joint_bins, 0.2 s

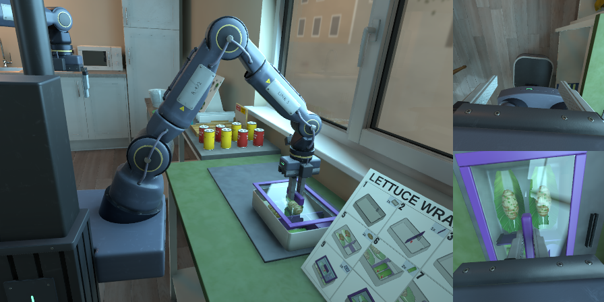R joints 95 13 4 99 -1 49 -98, 50 -619 106, 0 0 -100, 13 -99 0, 15. L joints -37 13 -2 91 -16 88 37, 368 82 344, 0 0 -100, 0 -100 0, 110. Torso joints 481. Base. Camera -677 -254 530, 92 -18 -35, -18 -98 5

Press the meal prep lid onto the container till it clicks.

128 130 128 129 128 125 128 0 128 128 128 128 128 128 128 255 128 128 128 128
